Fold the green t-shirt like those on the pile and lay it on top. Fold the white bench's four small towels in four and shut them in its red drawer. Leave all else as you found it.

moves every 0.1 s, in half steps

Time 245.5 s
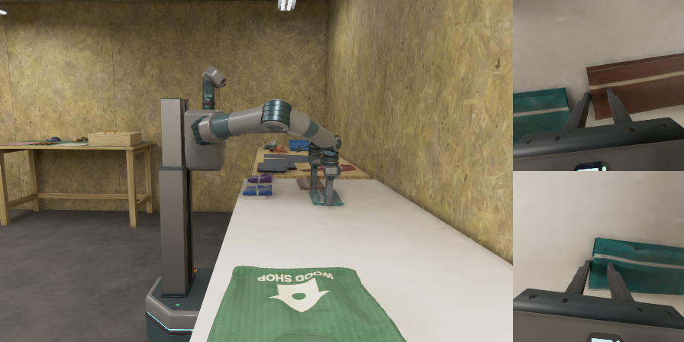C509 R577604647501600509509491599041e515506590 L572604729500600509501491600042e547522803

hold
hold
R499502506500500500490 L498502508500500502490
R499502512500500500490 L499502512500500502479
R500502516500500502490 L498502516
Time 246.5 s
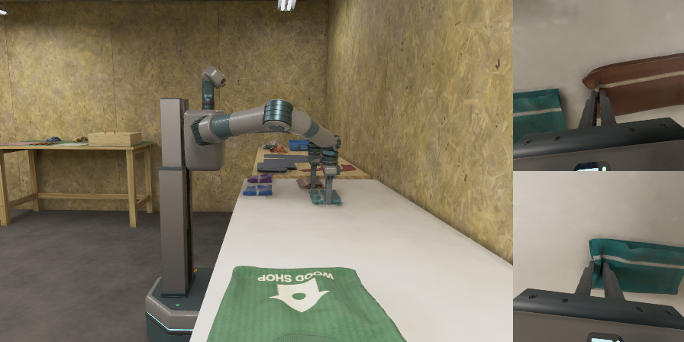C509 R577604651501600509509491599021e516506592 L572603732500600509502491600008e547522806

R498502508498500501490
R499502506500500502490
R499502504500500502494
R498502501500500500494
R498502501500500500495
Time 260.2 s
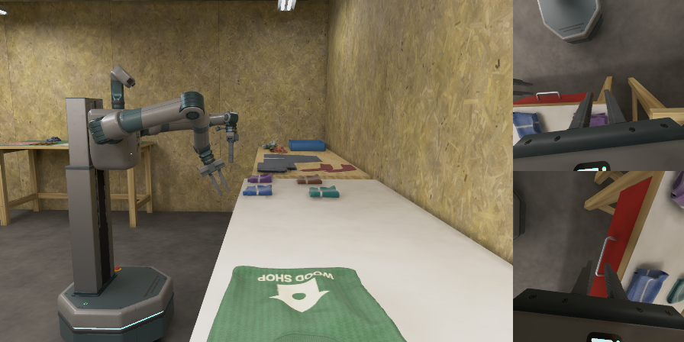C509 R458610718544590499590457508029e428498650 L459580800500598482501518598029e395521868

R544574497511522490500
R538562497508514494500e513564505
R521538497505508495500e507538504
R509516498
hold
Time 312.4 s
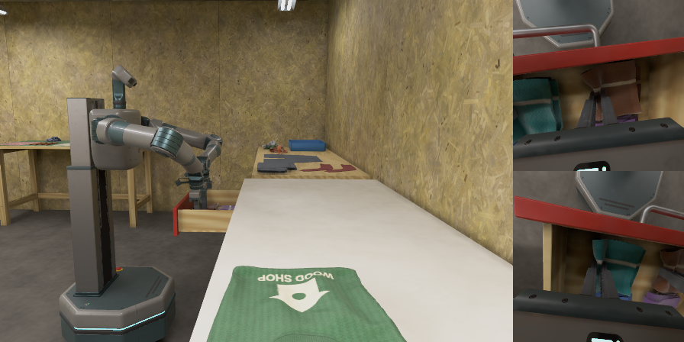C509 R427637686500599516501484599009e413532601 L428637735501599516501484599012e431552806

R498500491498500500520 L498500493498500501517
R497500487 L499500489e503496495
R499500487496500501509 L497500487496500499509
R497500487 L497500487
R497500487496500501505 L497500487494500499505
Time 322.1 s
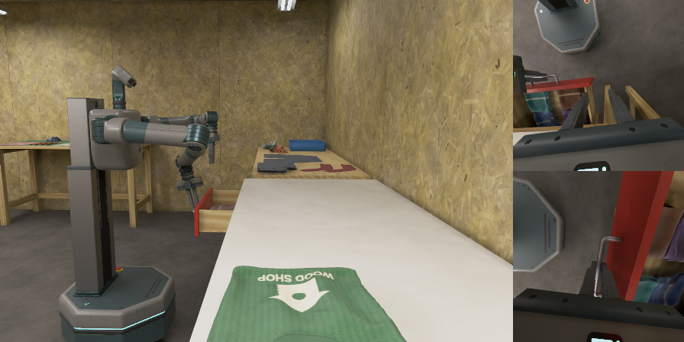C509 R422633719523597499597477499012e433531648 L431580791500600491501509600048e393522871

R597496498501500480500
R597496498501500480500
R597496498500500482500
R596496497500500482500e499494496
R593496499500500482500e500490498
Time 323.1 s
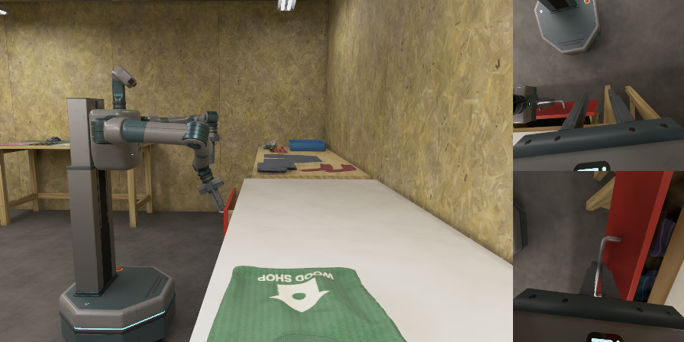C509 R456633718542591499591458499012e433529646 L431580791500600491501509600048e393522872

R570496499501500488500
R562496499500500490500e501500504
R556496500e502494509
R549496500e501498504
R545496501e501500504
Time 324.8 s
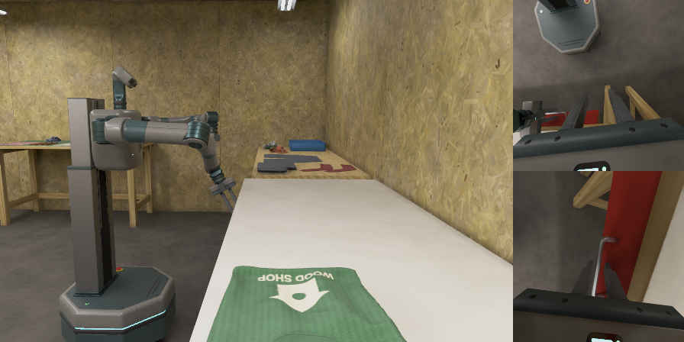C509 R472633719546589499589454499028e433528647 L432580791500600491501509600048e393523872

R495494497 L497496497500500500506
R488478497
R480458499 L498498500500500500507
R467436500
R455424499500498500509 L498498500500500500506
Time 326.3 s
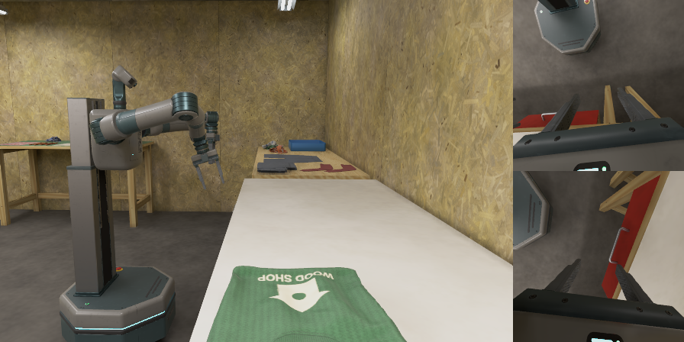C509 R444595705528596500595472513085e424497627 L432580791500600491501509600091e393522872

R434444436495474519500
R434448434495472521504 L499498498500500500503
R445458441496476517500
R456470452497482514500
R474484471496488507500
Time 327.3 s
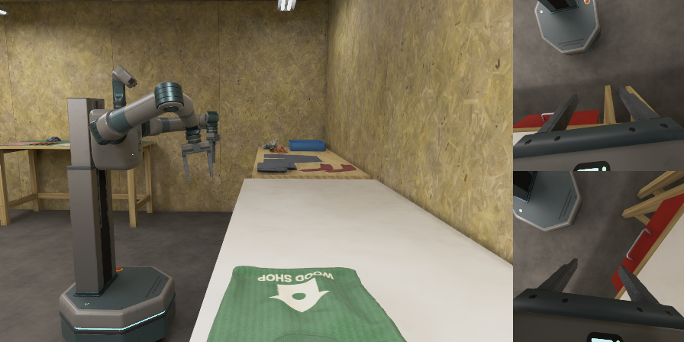C509 R430585691514599500594487533100e413490611 L432580791500600491501509600100e393523872

hold
hold
hold
R497498495
hold
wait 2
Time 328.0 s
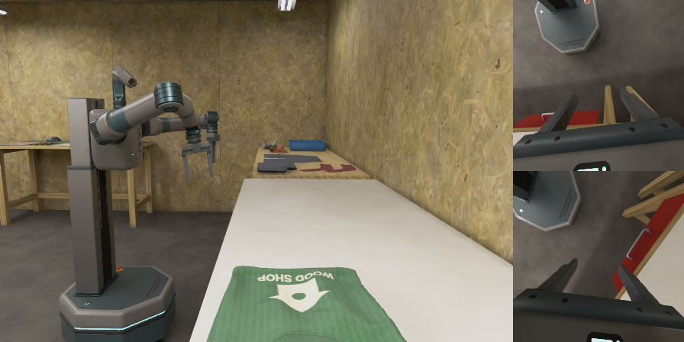C509 R430585691514599500594487533100e413490611 L432580791500600491501509600100e393522872

hold
hold
hold
hold
hold
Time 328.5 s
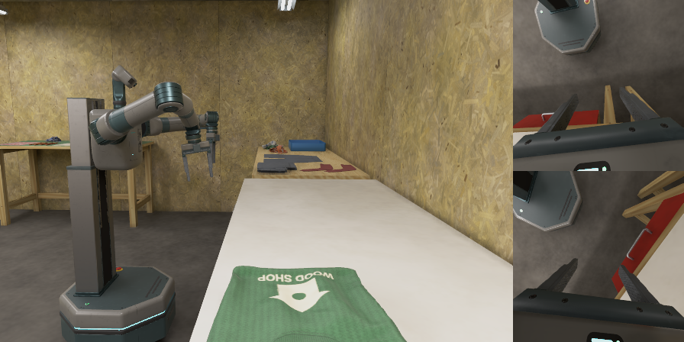C509 R430585691514599500594487533100e413490611 L432580791500600491501509600100e393522872

hold
hold
hold
hold
hold
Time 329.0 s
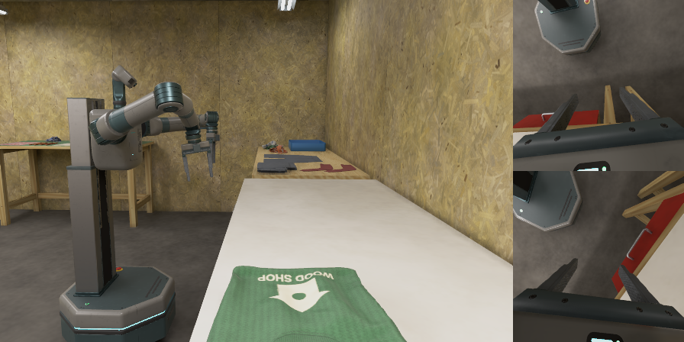C509 R430585691514599500594487533100e413490611 L432580791500600491501509600100e393522872

done
